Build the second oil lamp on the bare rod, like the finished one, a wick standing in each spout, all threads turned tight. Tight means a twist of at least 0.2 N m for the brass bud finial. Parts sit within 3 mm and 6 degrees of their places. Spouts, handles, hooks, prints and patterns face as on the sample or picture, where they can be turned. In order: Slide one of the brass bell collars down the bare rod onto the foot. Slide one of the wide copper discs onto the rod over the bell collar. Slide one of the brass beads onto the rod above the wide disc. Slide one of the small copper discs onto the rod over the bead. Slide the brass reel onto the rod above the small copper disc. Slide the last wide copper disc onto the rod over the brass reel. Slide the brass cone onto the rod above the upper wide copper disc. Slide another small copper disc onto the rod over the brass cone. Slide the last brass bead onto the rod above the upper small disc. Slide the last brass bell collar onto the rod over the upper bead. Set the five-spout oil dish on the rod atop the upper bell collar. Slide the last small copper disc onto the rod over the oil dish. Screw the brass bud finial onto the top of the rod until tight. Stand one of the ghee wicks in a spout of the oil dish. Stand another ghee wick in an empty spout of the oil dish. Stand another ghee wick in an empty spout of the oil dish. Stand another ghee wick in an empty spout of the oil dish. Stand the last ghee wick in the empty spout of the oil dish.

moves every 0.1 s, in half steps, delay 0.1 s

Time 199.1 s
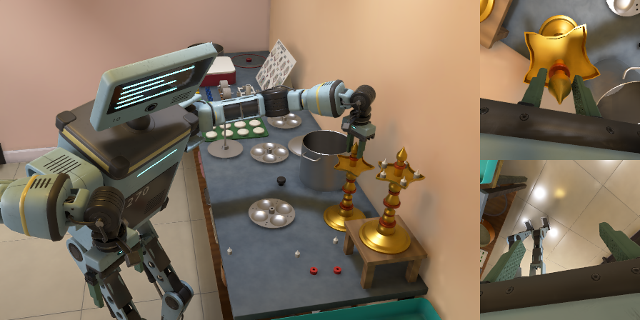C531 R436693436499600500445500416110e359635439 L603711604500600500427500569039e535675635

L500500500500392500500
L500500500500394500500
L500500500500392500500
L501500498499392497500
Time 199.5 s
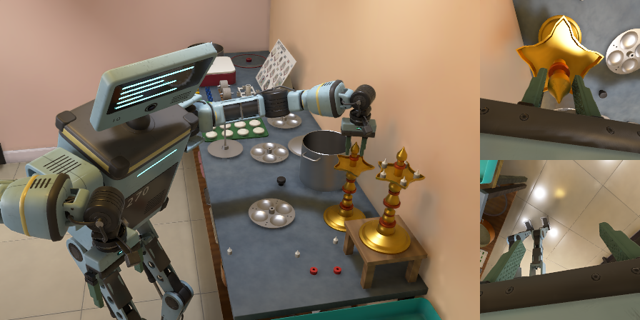C531 R436693436499600500445500416110e359635439 L603711604500600500400500504039e535676635

L500500500501392498500
L499500502500392500500
L500500500498392499500
L500500500498392499500
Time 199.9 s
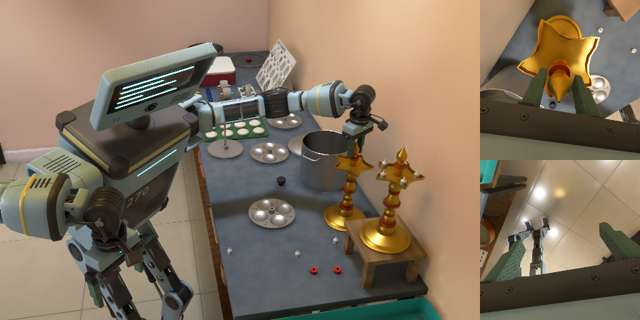C531 R436693436499600500445500416110e359635439 L603711604500600500437500422039e535677635

L500500500500392500500
L500500500500392500500
L500500500500392500500
L500500500500394500500
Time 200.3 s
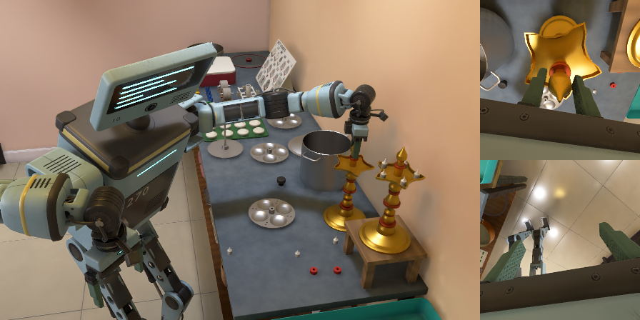C531 R436693436499600500445500416110e359635439 L603711604500600500514500401039e535678634

L500500500501394498500e499496502
L500500500501392498500
L500500500498392499500
L500502500498392499500
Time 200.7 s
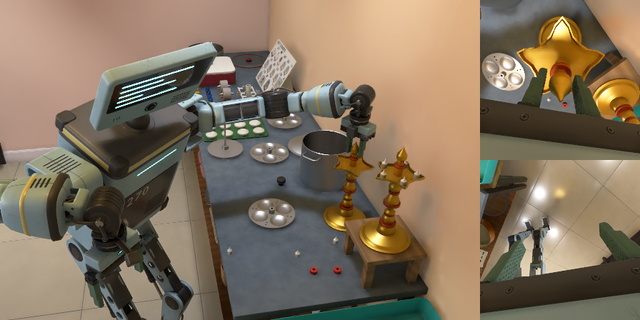C531 R436693436499600500445500416110e359634439 L603711604500600500582500443039e535678634

L500500500500392500500
L500500500500392500500
L500500500500392500500
L500500500500396500500
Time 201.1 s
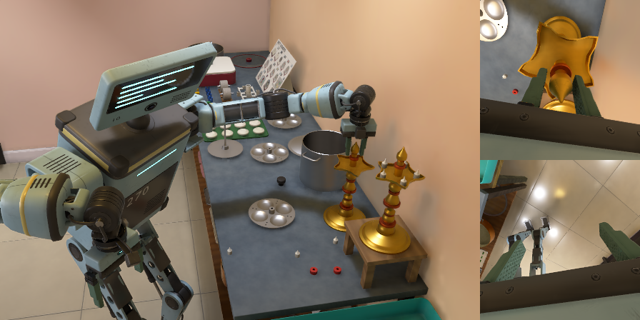C531 R436693436499600500445500416110e359634439 L603711604500600500598500521039e535678634

L500500500498416499500
L500500500498444499484
L500500500500490500500
L500500500502536501500
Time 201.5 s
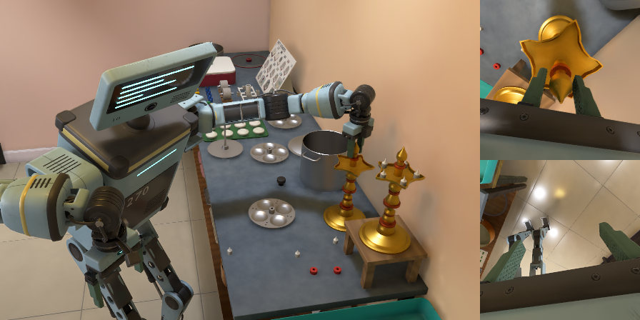C531 R436693436499600500445500416110e359634439 L603711604500600500573500568030e535679634

L499500497502574501500
L498500499500598500500
L498500499500608500493
L498500499502610501504
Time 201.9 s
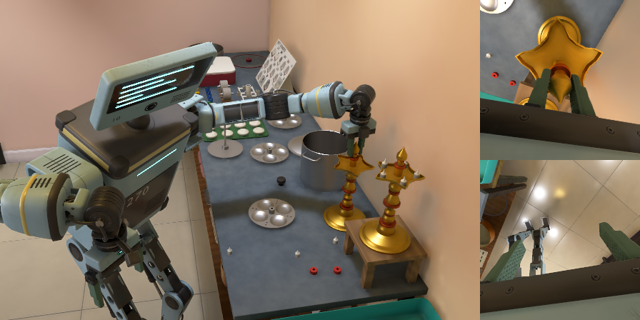C531 R436693436499600500445500416110e359634439 L603711604500600500599500516029e535678634

L498500499502608501500
L498500499502608501500
L498500499502608501500
L496500498502610501500
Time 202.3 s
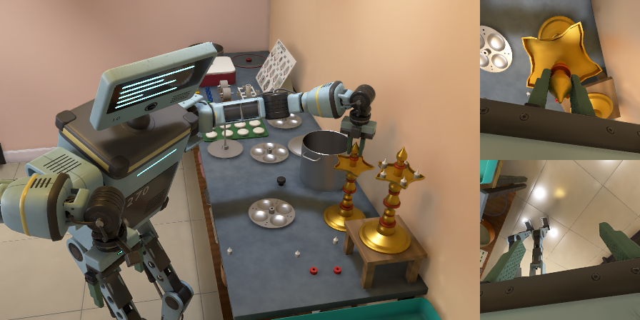C531 R436693436499600500445500416110e359634439 L603711604500600499585499447029e535678634

L496500498502610501500
L496500498502608501500
L496500498504610502500
L498498499504610502500
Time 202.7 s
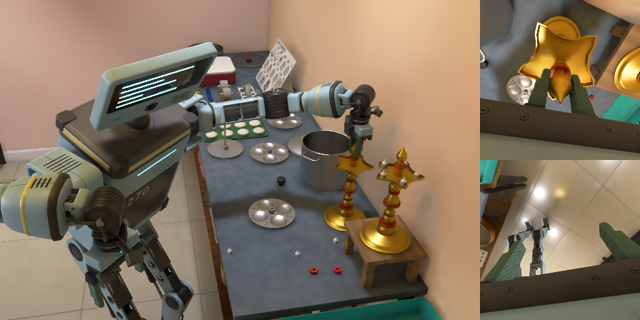C531 R436693436499600500445500416110e359634439 L603712604500600499519499402029e535677635

L498498499504608500500
L498498499504610500500
L498498499504610500500
L498498499503608499500
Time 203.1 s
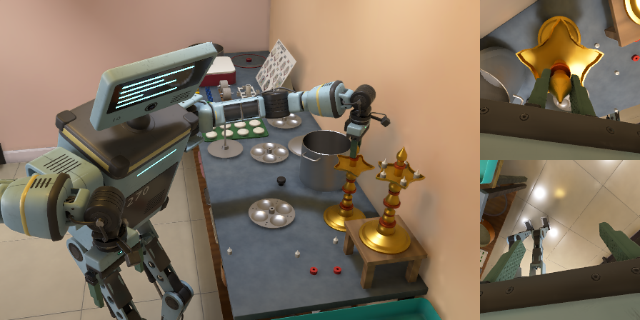C531 R436693436499600500445500416110e359634439 L603712604499600499432499426029e535677634

L498498499503608499500
L498498499503608499500
L498498499501608498500
L498498499501610498500
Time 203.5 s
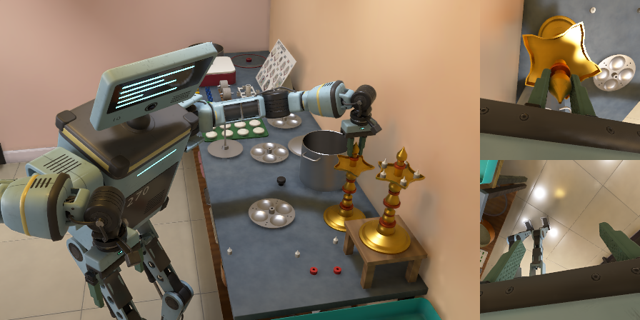C531 R436693436499600500445500416110e359634439 L603712604499600500401499489029e535676634

L498498499501610498500
L498498499501608498500
L498498499501608498500
L498498499500608500500
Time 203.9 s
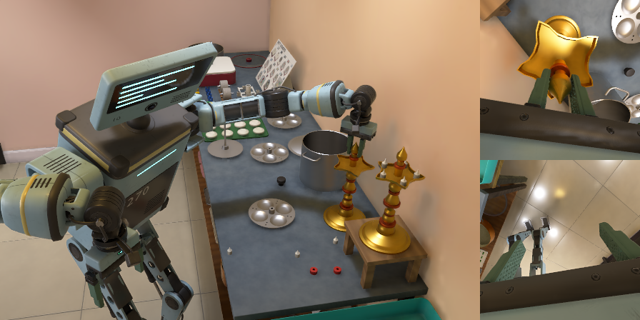C531 R436693436499600500445500416110e359634439 L603712604499600500431500573029e535676635

L498498499500608500500
L498498499500604500500
L498498499500586500500
L498498499500562500500
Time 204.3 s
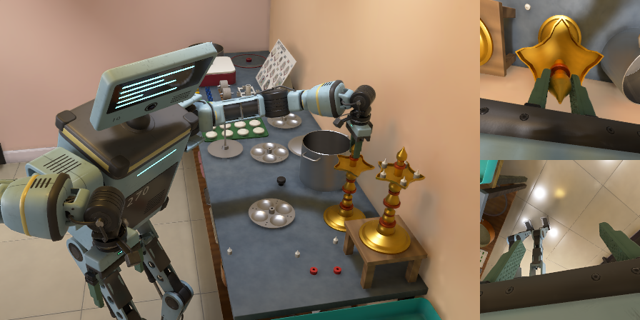C531 R436693436499600500445500416110e359634439 L603712604500600500495500600029e535676635

L498498499500534500500
hold
hold
L498498499500476500510
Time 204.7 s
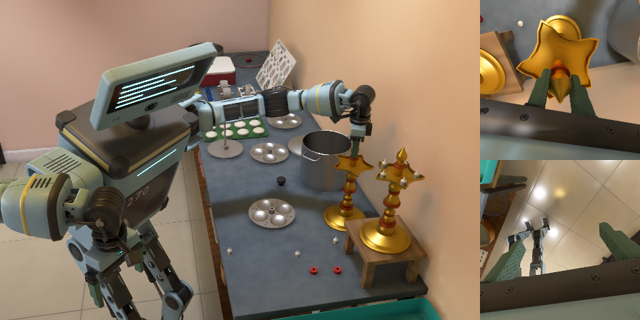C531 R436693436499600500445500416110e359634439 L603712604500600500525500597029e535676635

L498498499500450500500
L500498500500424500500e501496498
L501500498500402500500
L500500500500394500500
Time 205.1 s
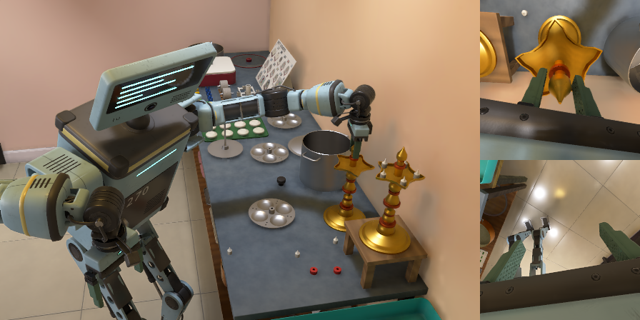C531 R436693436499600500445500416110e359635439 L603711604500600500481500598039e535675635

L500500500498392499500
L500500500499392497500
L500500500500392500500
L500500500500392500500
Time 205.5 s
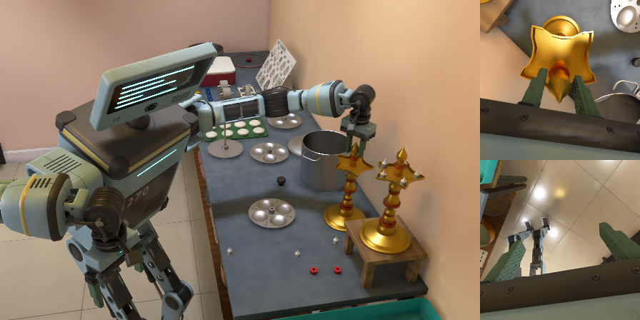C531 R436693436499600500445500416110e359635439 L603711604500600500415500552039e535676635

L500500500500392500500
L500500500498392499500
L500500500499392497500
L500500500501392498500e499496502
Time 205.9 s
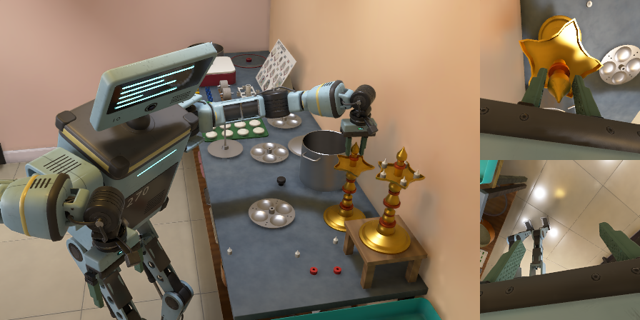C531 R436693436499600500445500416110e359635439 L603711604500600500404500473039e535677635

L500500500500392500500
L500500500498392499500
L500502500500392500500
L500500500500392500500
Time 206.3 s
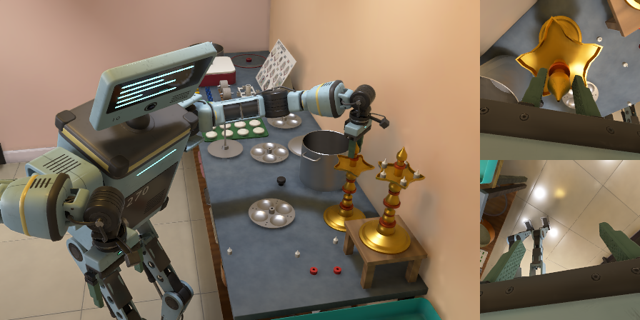C531 R436693436499600500445500416110e359634439 L603711604500600500445500416039e535676635

L500500500498392499500
L500500500498392499500
L500500500500392500500
L500500500500392500500
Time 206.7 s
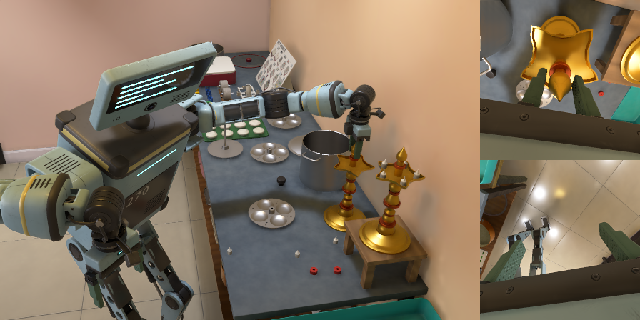C531 R436693436499600500445500416110e359634439 L603711604500600500534500406039e535677634

L500500500500392500500
L500500500500392500500
L500500500500392500500
L500500500500392500500
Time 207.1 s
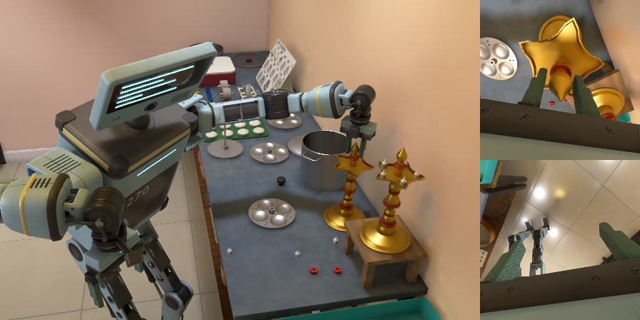C531 R436693436499600500445500416110e359634439 L603711604500600500592500461039e535678634

L500500500500392500500
L500500500501392498500
L500500500501396498500
L500500500498416499500e498498505
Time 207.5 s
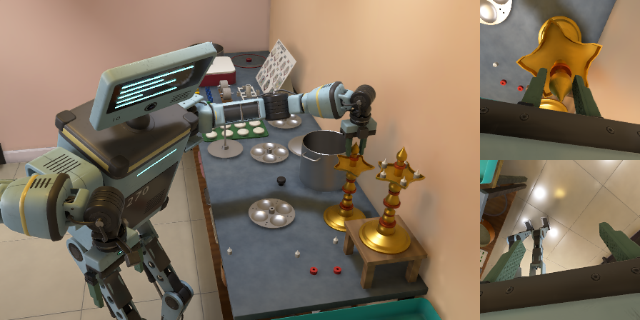C531 R436693436499600500445500416110e359634439 L603711604500600500591500541039e535679633

L500500500498444499484
L499500502500490500500
L500498500500536500500
L498500499501574503500
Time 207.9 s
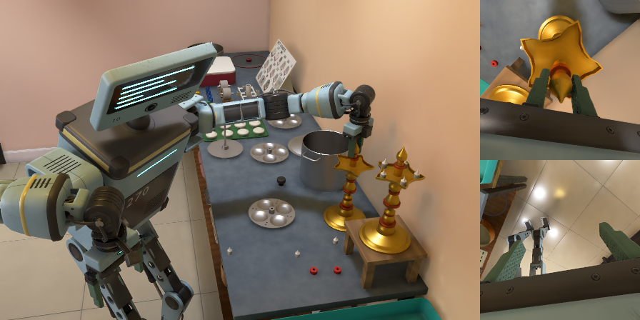C531 R436693436499600500445500416110e359635439 L603711604501600500577500563029e535679634

L498500499501598503500
L498500499501606503493
L498500499499608502504
L498500499501610503500
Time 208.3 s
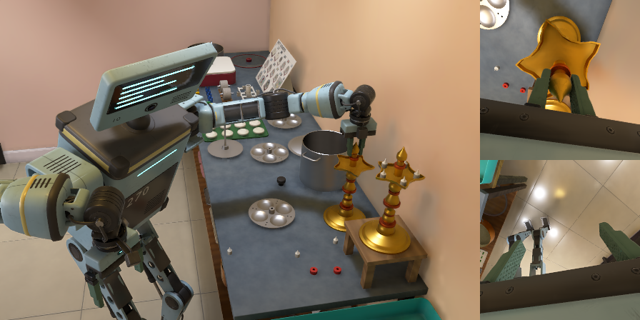C531 R436693436499600500445500416110e359635439 L603712604501600500600499496029e535678635

L498500499501608503500
L498498499501608503500
L498498499502608501500
L498498499504608502500
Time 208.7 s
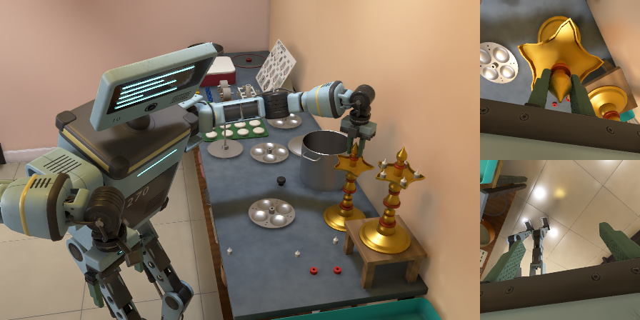C531 R436693436499600500445500416110e359635439 L603712604501600499572499431029e535678635

L498498499504608502500
L498498499504608502500
L498498499504608502500
L498498499504608500500
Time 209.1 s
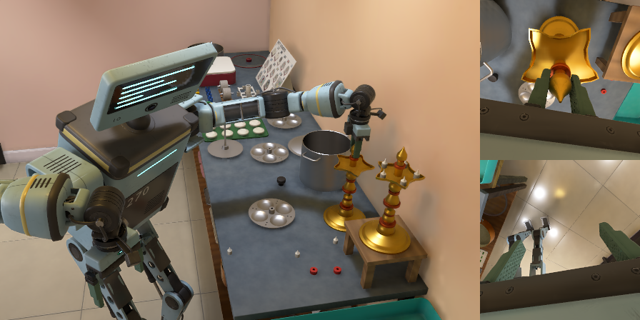C531 R436693436499600500445500416110e359635439 L603712604500600498488498401029e535677635

L498498499504608500500
L498498499504610500500
L498498499503608497500
L498498499503608497500
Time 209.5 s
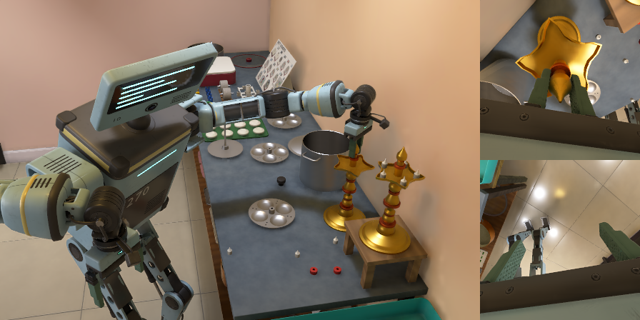C531 R436693436499600500445500416110e359635439 L603712604499600499419498441029e535676634

L498498499503610497500
L498498499503610497500
L498498499501608498500
L498498499501608498500
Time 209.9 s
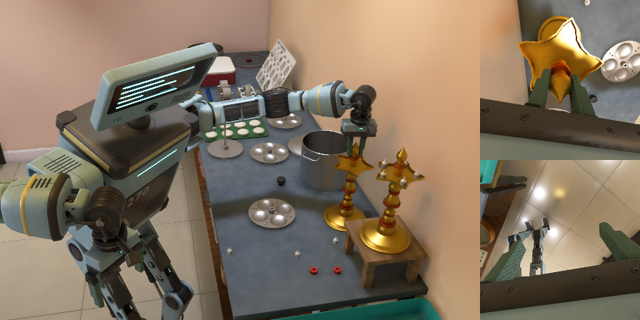C531 R436693436499600500445500416110e359635439 L603712604499600500400499509029e535676634

L498498499501610498500
L498498499501610498500
L498498499500604500500
L498498499500580500500
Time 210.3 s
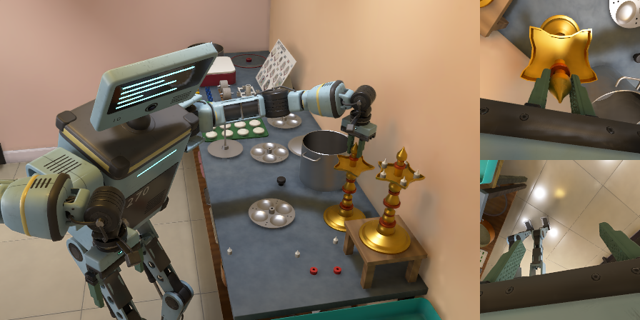C531 R436693436499600500445500416110e359635439 L603712604500600500439499579029e535676635

L498498499500554500500
L500500500500496500500
hold
hold
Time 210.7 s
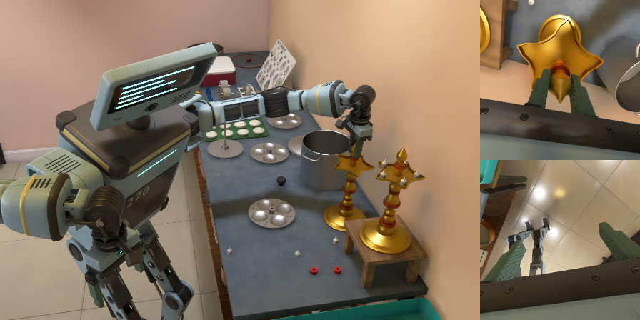C531 R436693436499600500445500416110e359635439 L603712604500600500469500595029e535676635

hold
hold
L500500500500496500516
hold
hold
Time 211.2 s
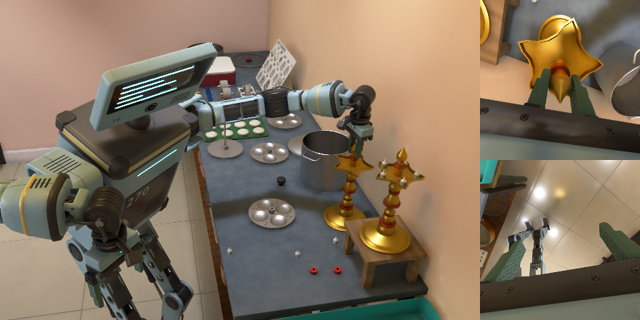C531 R436693436499600500445500416110e359635439 L603712604500600500464500593043e535676635

hold
L500498500
L498480499
L498458499
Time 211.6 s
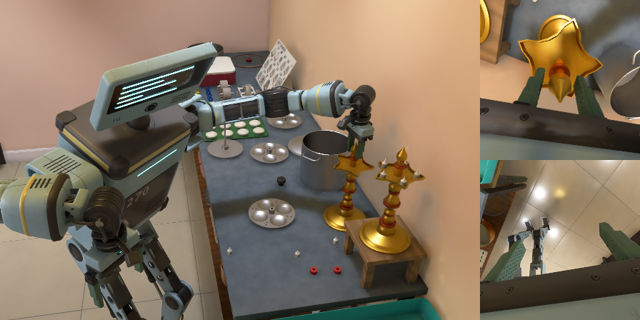C531 R436693436499600500445500416110e359635439 L603710604500600500464500593045e535675634

L496440498
L490432498498498499489
L465446489495488502500
L435470480490478502500e481494557
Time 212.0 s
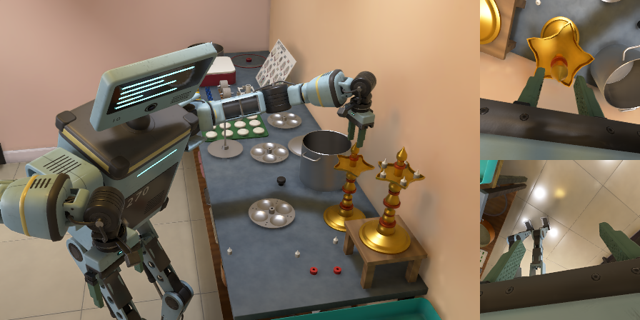C531 R436693436499600500445500416110e359635439 L600697603500600498460501592045e535670634

L414488473486472502500
L402496470482468505500
L403514463480462506500
L409532458477458507500
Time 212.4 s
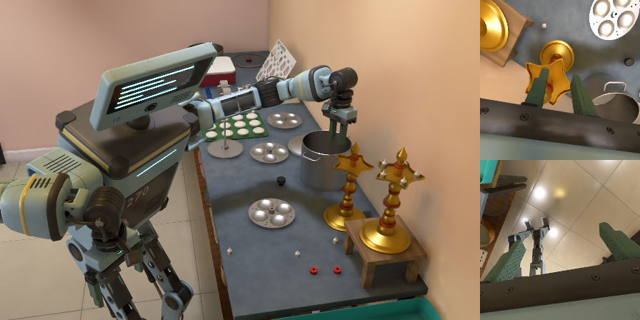C531 R436693436499600500445500416110e359635439 L580696596500599487439510579034e528674651

L427552457475454507500
L444566458473452506500
L457578459473452508500
L468588459474452508500
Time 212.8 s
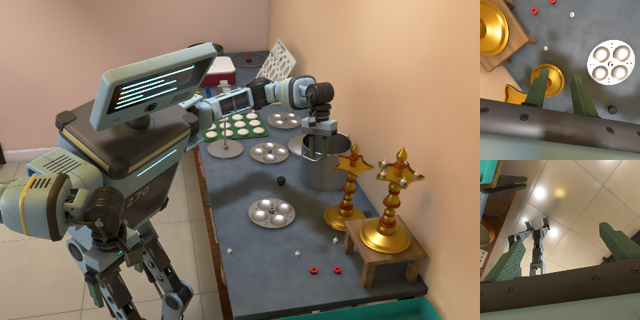C531 R436693436499600500445500416110e359635439 L566710587504595470415519550034e520679663

L477594459475452507500
L481594459476452505500
L482594461476452505500
L483594464473452506500
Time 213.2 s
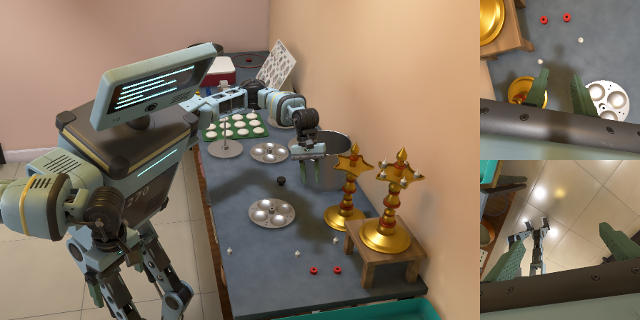C531 R436693436499600500445500416110e359635439 L562730578513589457403521512034e515683668

L489594465473452506500
L497594468476452505500
L512592473476452505500
L529588478476452505500
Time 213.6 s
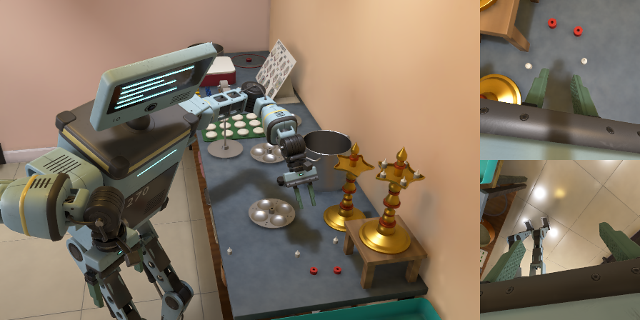C531 R436693436499600500445500416110e359635439 L561748572526582449404516478034e514686669

L551582488477456503500
L571574499479460504500e519534471
L583562506483464503500e521530468
L588550509486468502500
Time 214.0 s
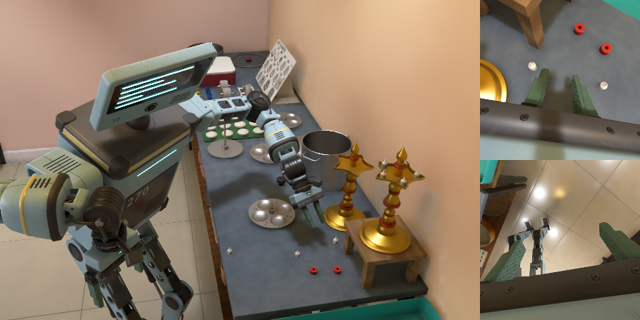C531 R436693436499600500445500416110e359635439 L576766570542574447418505443034e519695661

L572540510488476501500
L551528508491484500500
L531514505496490500500
hold
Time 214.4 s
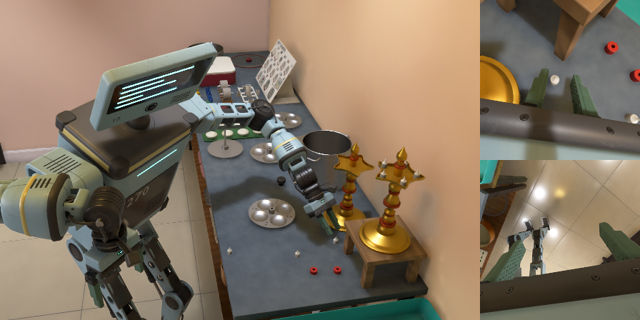C531 R436693436499600500445500416110e359635439 L588773571547571448426500433034e521699657

L502502501
hold
hold
L504508495
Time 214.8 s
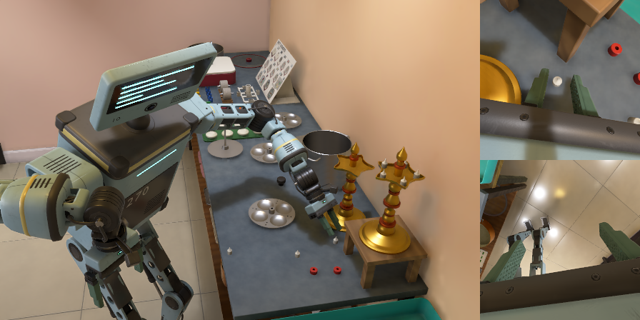C531 R436693436499600500445500416110e359635439 L588773572548571448427500432034e522700656

L510518487500502500500
L510526487
L505528494
L500526500
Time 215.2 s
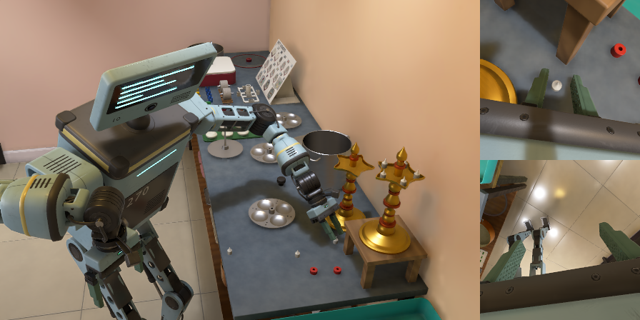C531 R436693436499600500445500416110e359635439 L590777569547571448426500433034e523702653

L500518500
L500510500
hold
L500500500
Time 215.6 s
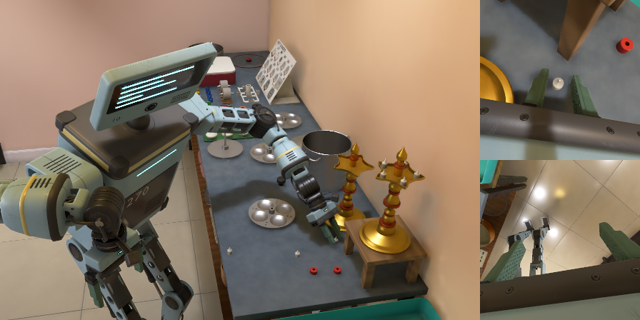C531 R436693436499600500445500416110e359635439 L590781569548571448426500433034e523705652

L500500500500500500497
L500500500500500500496
hold
L500500500500500500497
hold
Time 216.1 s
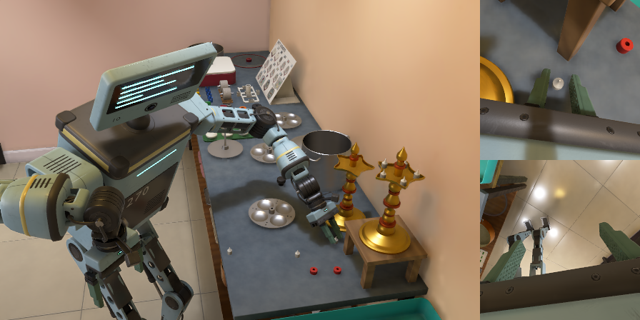C531 R436693436499600500445500416110e359635439 L590781569548571448426500433030e523705652

L500500500500500500497
hold
L500500500500500500497
hold
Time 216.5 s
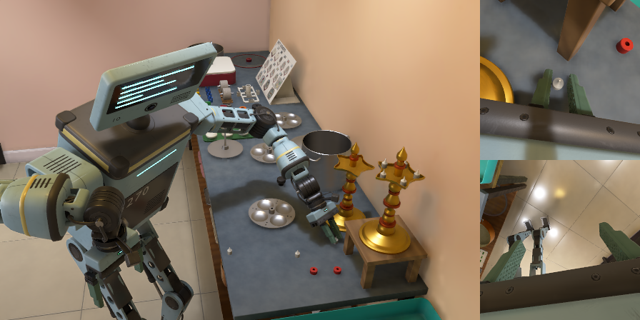C531 R436693436499600500445500416110e359635439 L590781569547571448426500433021e523705652

L500500500500500500497
hold
L500500500500500500497
hold
hold
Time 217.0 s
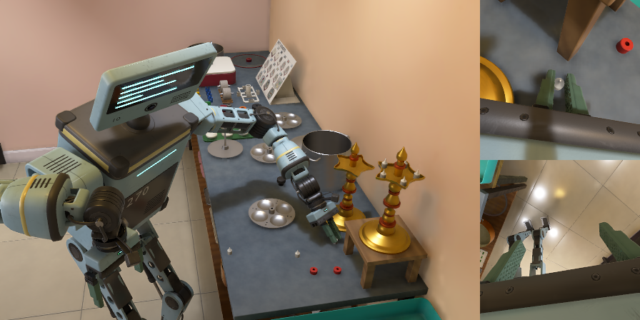C531 R436693436499600500445500416110e359635439 L590781569547571448426500433016e523705652

L500492500
L500470500
L496444500
L483422499e493460530
L469410497e488454536
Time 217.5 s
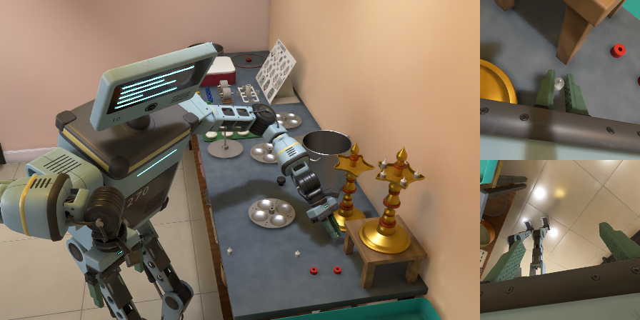C531 R436693436499600500445500416110e359635439 L589772569548571448426500433016e522699656

L453408497
L445410495
L443412495
L447412496
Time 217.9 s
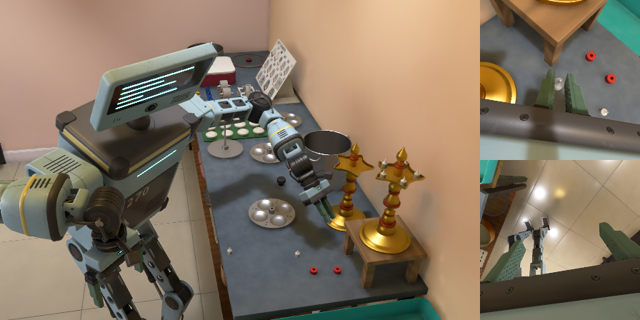C531 R436693436499600500445500416110e359635439 L580754569548571448426500433016e519693663

L450410500
L456406505498500499500
L466402513
L477400523
